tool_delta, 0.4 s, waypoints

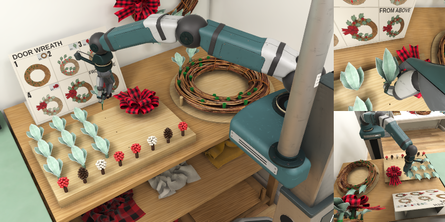R -280 842 1086, -27 80 -54, 35 60 72, 0, tips 17 49 120, 17 70 109, 6 43 74. Base. Camera 940, -2 64 77, 100 3 0

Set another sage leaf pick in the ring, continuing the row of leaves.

R484493444500498498500t502511494i500496499m500500500 B500500500
